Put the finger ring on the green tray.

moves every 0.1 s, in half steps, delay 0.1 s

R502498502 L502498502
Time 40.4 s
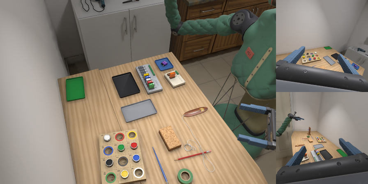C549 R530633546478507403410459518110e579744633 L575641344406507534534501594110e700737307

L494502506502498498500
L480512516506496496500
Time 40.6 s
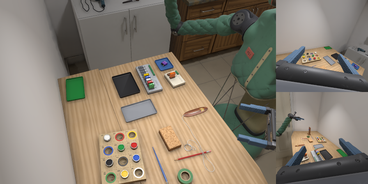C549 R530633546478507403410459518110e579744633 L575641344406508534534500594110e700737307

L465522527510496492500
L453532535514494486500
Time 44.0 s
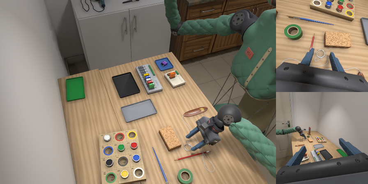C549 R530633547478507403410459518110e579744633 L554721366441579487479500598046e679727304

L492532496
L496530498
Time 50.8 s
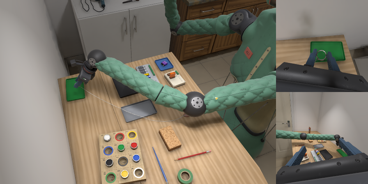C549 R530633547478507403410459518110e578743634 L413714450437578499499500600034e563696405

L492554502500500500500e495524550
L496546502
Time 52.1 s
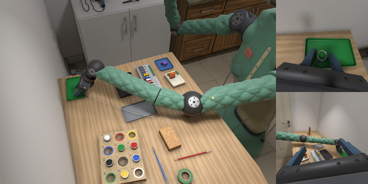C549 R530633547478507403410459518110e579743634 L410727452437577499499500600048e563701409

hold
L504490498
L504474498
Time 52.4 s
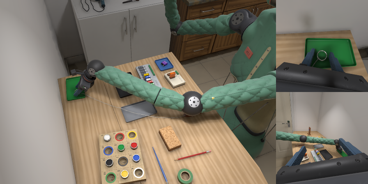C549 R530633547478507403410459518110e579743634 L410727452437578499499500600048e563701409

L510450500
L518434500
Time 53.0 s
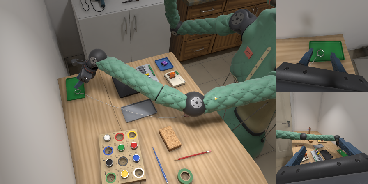C549 R530633547478507403410459518110e579743634 L417707452437577499499500600079e564695401

L534450499
L528460499
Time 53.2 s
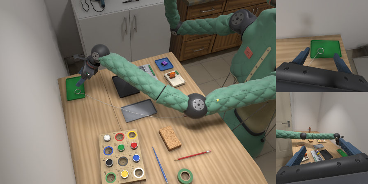C549 R530633547478507403410459518110e579743634 L420701452437577499499500600080e565693398

L520470500
hold
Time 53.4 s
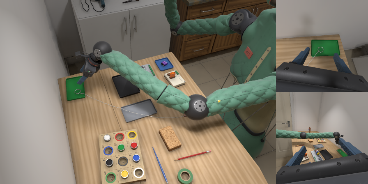C549 R530633547478507403410459518110e579743634 L422698452437578499499500600080e565692396

hold
hold
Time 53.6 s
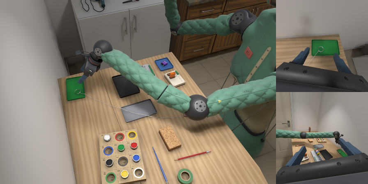C549 R530633547478507403410459518110e579743634 L423698452437578499499500600080e565692396

hold
hold
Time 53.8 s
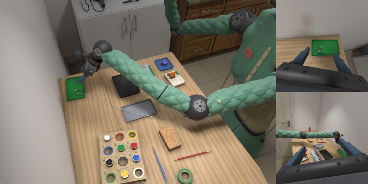C549 R530633547478507403410459518110e579743634 L422698452437578499499500600080e565692396

hold
hold
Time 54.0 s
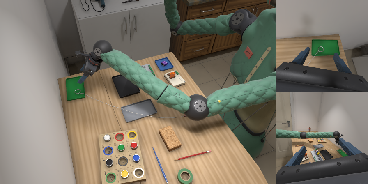C549 R530633547478507403410459518110e579743634 L423698452437578499499500600080e565692396

hold
hold
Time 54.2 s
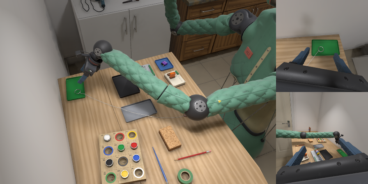C549 R530633547478507403410459518110e579743634 L422698452437578499499500600080e565692396

hold
hold
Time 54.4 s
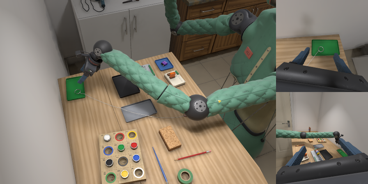C549 R530633547478507403410459518110e579743634 L422698452437578499499500600080e565692396

done
